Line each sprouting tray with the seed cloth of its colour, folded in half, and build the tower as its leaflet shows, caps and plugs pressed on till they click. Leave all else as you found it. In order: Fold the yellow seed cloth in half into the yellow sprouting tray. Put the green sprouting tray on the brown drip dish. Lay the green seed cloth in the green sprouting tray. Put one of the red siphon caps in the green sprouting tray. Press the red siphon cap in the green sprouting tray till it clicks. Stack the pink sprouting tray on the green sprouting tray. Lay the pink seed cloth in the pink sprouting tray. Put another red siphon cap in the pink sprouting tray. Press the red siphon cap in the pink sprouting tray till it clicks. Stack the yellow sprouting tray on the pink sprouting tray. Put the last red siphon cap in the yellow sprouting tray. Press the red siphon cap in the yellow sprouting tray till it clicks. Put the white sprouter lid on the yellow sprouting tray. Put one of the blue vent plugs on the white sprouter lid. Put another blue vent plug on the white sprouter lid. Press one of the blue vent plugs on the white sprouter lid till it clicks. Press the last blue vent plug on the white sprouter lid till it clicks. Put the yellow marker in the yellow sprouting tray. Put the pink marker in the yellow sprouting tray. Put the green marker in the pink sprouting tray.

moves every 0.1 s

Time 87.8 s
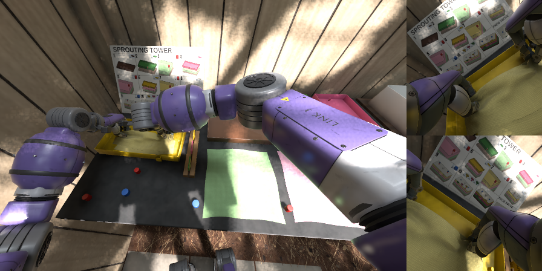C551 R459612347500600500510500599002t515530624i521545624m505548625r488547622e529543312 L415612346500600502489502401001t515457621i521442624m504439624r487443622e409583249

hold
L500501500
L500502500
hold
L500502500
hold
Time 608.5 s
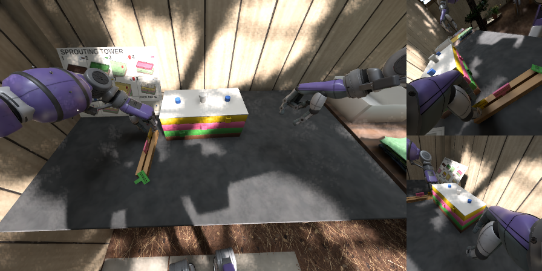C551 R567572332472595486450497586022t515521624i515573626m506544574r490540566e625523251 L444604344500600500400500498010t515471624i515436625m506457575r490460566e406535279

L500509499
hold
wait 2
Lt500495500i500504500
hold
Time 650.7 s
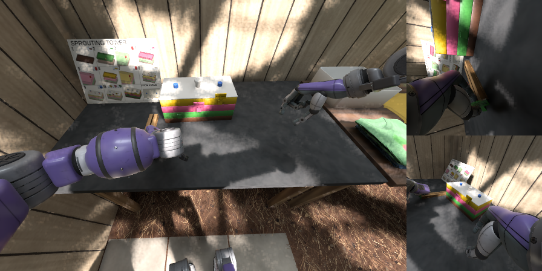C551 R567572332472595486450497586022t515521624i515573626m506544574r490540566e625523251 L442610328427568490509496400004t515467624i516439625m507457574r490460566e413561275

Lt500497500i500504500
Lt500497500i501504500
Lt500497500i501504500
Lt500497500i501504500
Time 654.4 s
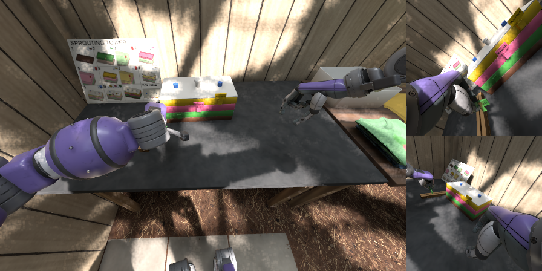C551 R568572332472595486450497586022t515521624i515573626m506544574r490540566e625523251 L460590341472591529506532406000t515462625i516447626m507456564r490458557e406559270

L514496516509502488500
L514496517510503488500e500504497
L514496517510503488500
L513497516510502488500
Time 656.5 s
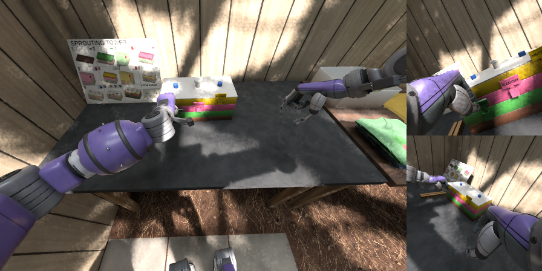C551 R567572332472595486450497586022t515521624i515573626m506544574r490540566e625523251 L471592362505584554521552417000t515462625i516447626m507456564r490458557e413568270

L500502502
hold
L500501501
L499502502
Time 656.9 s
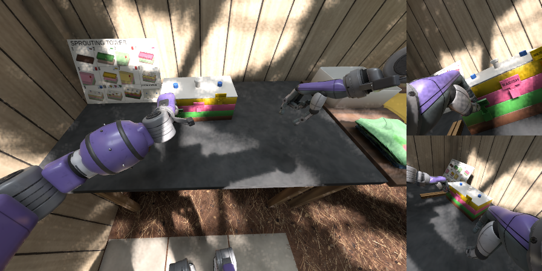C551 R567572332472595486450497586022t515521624i515573626m506544574r490540566e625523251 L471593363505584554522552418000t515462625i516447626m507456564r490458557e413568270

hold
L500501501
hold
L500502500
L500502500
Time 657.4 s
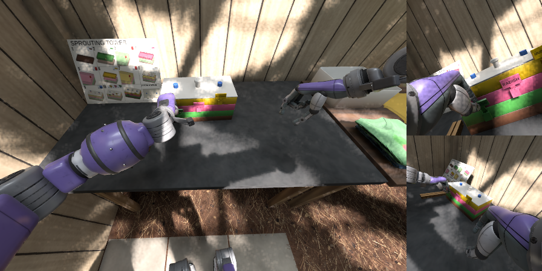C551 R567572332472595486450497586022t515521624i515573626m506544574r490540566e625523251 L471593364505584554522552418000t515462625i516447626m507456564r490458557e413568270

L500502500
L500502500
L500502500
L500502501501500500500
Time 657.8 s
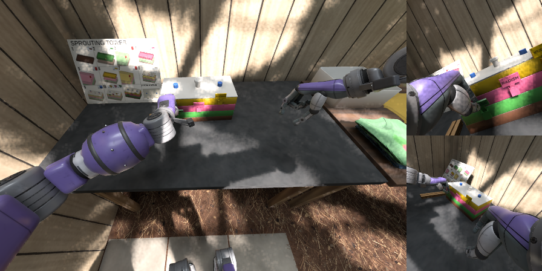C551 R568572332472595486450497586022t515521624i515573626m506544574r490540566e625523251 L471594364505584554522552418000t515462625i516447626m507456564r490458557e414569270

L500502501502500500500
L500502501503500500500
L500501501504500500500
L500501501505500501500
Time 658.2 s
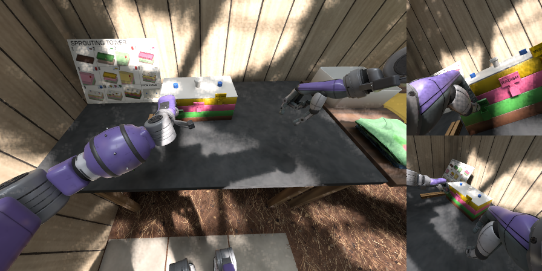C551 R567572332472595486450497586022t515521624i515573626m506544574r490540566e625523251 L471595364505582557522555419000t515462625i516447626m507456564r490458557e414570269

L500501501505500501500
hold
hold
hold
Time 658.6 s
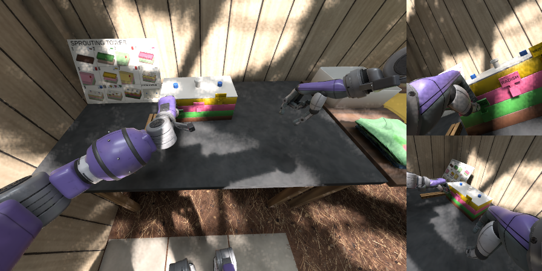C551 R567572332472595486450497586022t515521624i515573626m506544574r490540566e625523251 L471595365504579561522559422000t515462625i516447626m507456564r490458557e414571268

hold
Lt500502500i500498501
Lt500501499
Lt501501499
Lt501501499i501498500
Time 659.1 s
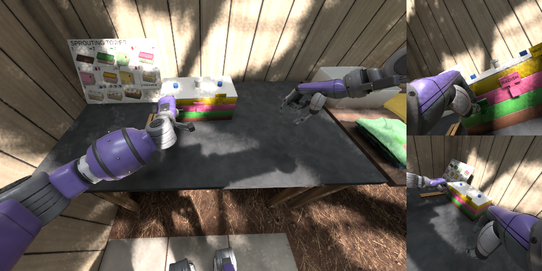C551 R568572332472595486450497586022t515521624i515573626m506544574r490540566e625523251 L471595365504579561522559422000t515463624i516445626m507456564r490458557e414571268

Lt501504500
Lt500505501i500498501
Lt500503501i500498501
Lt499500500
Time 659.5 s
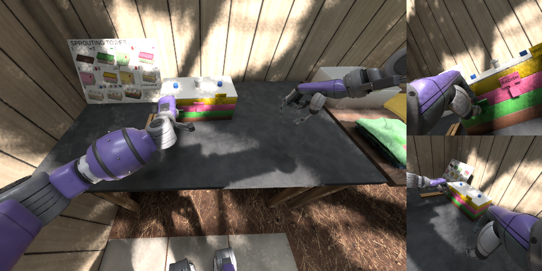C551 R567572332472595486450497586022t515521624i515573626m506544574r490540566e625523251 L471595365504579561522559422003t515468625i517444627m507456564r490458557e414571268

Lt499498500i500498500
Lt499497500i500498501
Li501498501
hold
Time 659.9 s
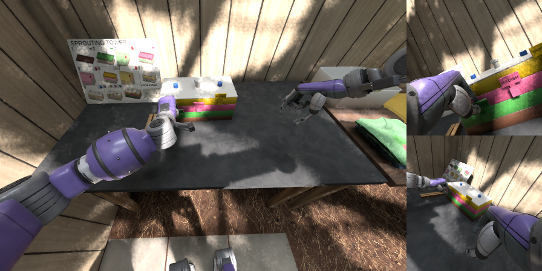C551 R567572332472595486450497586022t515521624i515573626m506544574r490540566e625523251 L471595365504579561522559422001t515466625i517444627m507456564r490458557e414571268

Li501498501
hold
L500498500
L500497500
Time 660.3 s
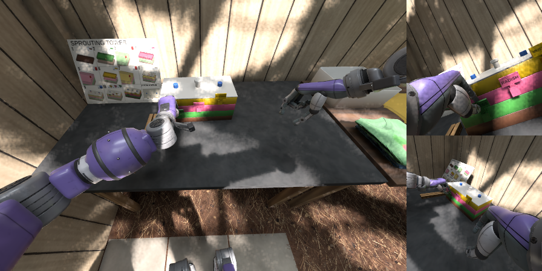C551 R567572332472595486450497586022t515521624i515573626m506544574r490540566e625523251 L471595365504579561521559422000t514465625i518443627m507456564r490458557e414571268

L500497500i501498501
L500497500
L500496499e498496502
L500495499
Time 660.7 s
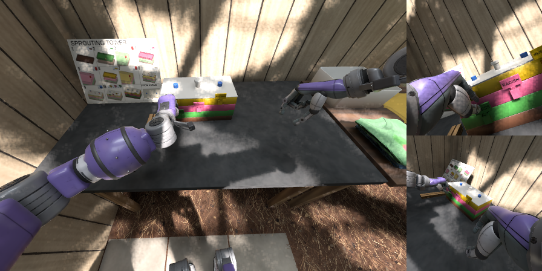C551 R567572332472595486450497586022t515521624i515573626m506544574r490540566e625523251 L471593365504579561521559422000t514465625i519443627m507456564r490458557e414570269

L500496498
L500496498
hold
hold
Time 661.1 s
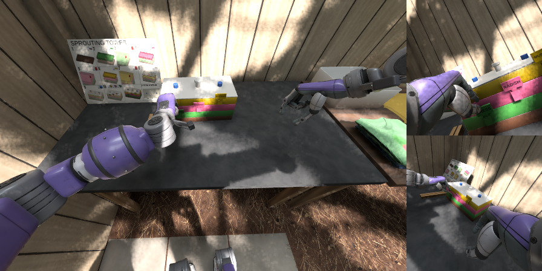C551 R568572332472595486450497586022t515521624i515573626m506544574r490540566e625523251 L471591364504579561521559422000t514465625i519443627m507456564r490458557e413570269

hold
L500496492
L499492483
L498491480
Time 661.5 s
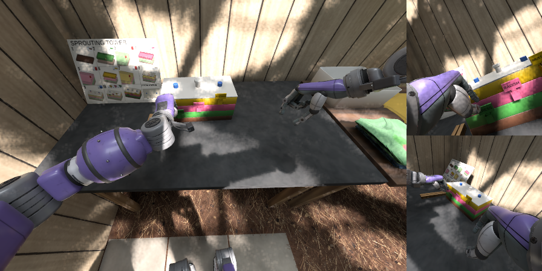C551 R567572332472595486450497586022t515521624i515573626m506544574r490540566e625523251 L470589359504579561521559422000t514465625i519443627m507456564r490458557e412570267

L498492482
L499495489
hold
L500500500
hold
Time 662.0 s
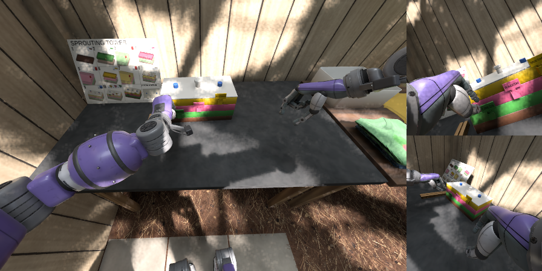C551 R568572332472595486450497586022t515521624i515573626m506544574r490540566e625523251 L470588355504579561521559422000t514465625i519443627m507456564r490458557e409570265

Rt500498500i500502500 L500499499t500498500i497500499m500501509r500502508
Rt500492500i500508500 L498497495498501501500t500504500i497495498e494493501
Rt500487500i500513500 L496494491496503502500t501510500i497489499m500501508
Rt500483500i499516500 L494492489495505502500t501516500i498483499m500500503r500500503
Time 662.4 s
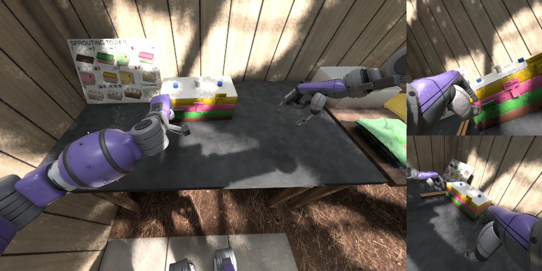C551 R567572332472595486450497586035t515512624i515582626m506544574r490540566e625523251 L469586352505581558518557420008t515470625i516437626m507457573r490460565e407567265

Rt501482500i500517500 L494492489495505502500t500518500i498481499
Rt500481500i500517499 L494493489494504502500t500518499i499481499
Rt500484499i500515498 L494493489494504502500t500518500i500481500
Rt500490498i500509498 L494492489495505502500t500519500i500482500
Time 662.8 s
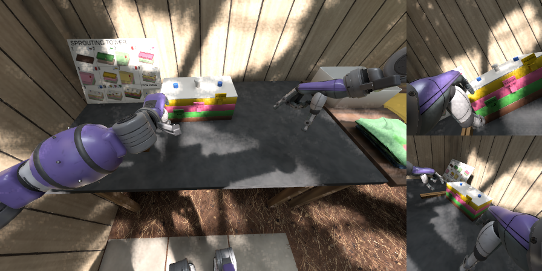C551 R567572332472595486450497586065t515492624i515602625m506544574r490540566e625523251 L467583348506585552512551415037t515489624i515416626m507457574r490460566e401563263

L494492489495505502500t500519500i500482500
L495492489495505503500t500517498i500484498
L495493490495505503500t500511498
L495493490495504502500
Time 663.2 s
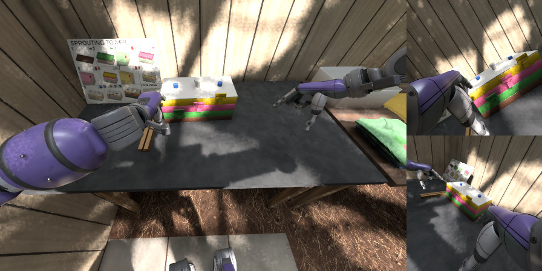C551 R568572332472595486450497586071t515488623i515605624m506544574r490540566e625523251 L464579342506589544502544410070t515511623i515395624m507457574r490460566e396557261

L495492489495504502500
L494492489494505502500
L494492489494505502500
L495493489495504502500
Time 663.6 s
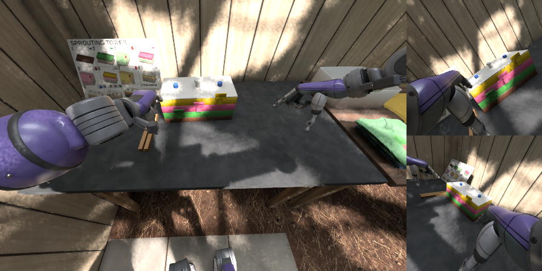C551 R568572332472595486450497586071t515488623i515605624m506544574r490540566e625523251 L462577338506593537496538407072t515512623i515394624m507457574r490460566e392552259

L495493489495504502500e492485496
L495492489495505502500
L494492490495505503500
L494492489495505502500
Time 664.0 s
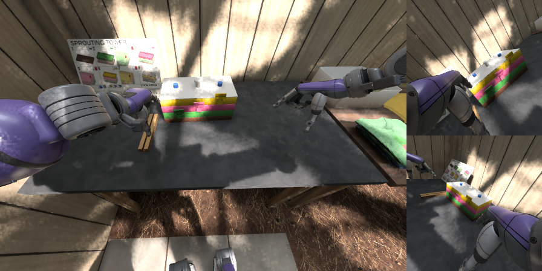C551 R568572332472595486450497586071t515488623i515605624m506544574r490540566e625523251 L459573332505595529487530405072t515512623i515394624m507457574r490460566e389546257

L495493490495504502500
L497496494
L499499498
hold
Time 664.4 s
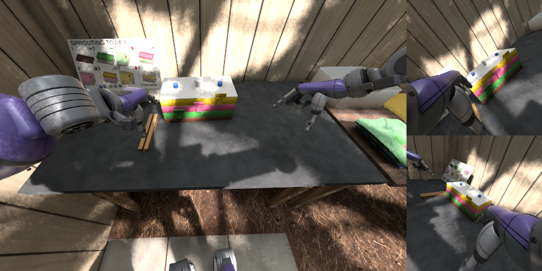C551 R568572332472595486450497586071t515488623i515605624m506544574r490540566e625523251 L458572330504596526484526405072t515512623i515394624m507457574r490460566e387544255

hold
hold
hold
hold
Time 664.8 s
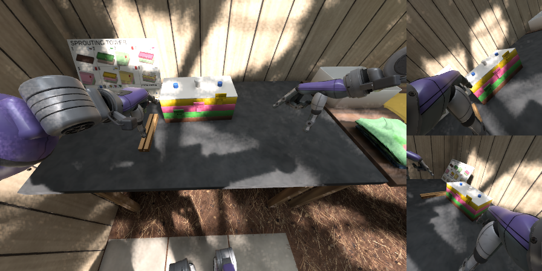C551 R567572332472595486450497586071t515488623i515605624m506544574r490540566e625523251 L458572330504596526484526405072t515512623i515394624m507457574r490460566e387544255

hold
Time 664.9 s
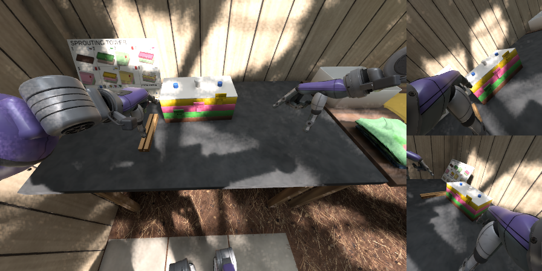C551 R567572332472595486450497586071t515488623i515605624m506544574r490540566e625523251 L458572330504596526484526405072t515512623i515394624m507457574r490460566e387544255

hold
hold
hold
hold
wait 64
done
